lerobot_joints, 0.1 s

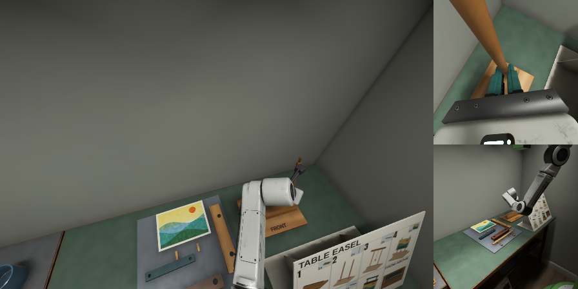R joints -68 23 77 93 -51 -68 -152, 820 -92 134, 39 -52 -76, -62 -76 20, 13. Torso joints 601. Base. Camera 522 196 721, 68 0 -73, 1 -100 0
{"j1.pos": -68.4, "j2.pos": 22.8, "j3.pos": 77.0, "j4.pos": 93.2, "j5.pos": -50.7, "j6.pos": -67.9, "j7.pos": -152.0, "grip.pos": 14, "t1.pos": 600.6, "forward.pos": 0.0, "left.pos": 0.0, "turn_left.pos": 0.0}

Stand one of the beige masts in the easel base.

{"j1.pos": -68.8, "j2.pos": 22.3, "j3.pos": 77.3, "j4.pos": 92.4, "j5.pos": -50.5, "j6.pos": -67.4, "j7.pos": -151.1, "grip.pos": 8, "t1.pos": 600.6, "forward.pos": 0.2, "left.pos": -0.1, "turn_left.pos": 0.0}
